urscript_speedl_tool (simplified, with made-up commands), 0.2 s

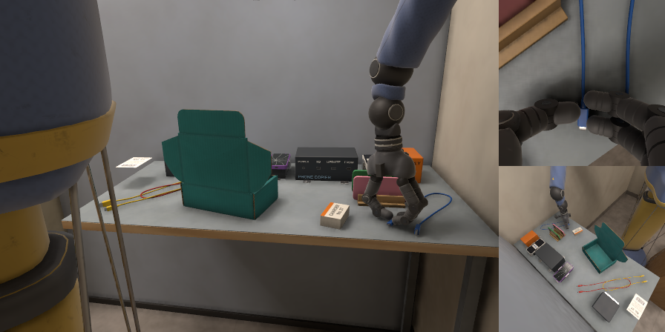R 333 393 731, 10 99 -12, 62 -15 -77, 5, tips 0 -13 158, 15 11 160, -15 17 160. Base. Camera 400, -1 31 95, 100 5 0

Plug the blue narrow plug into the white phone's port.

speedl(in_tool([0.001, -0.002, 0.009, 0.39, -0.03, -0.01]), a=5)
rq_move(255)
set_thumb([0.000, 0.000, 0.000])
set_index([0.000, 0.000, 0.000])
set_middle([0.000, 0.000, 0.000])
set_base([0.000, 0.000, 0.00])
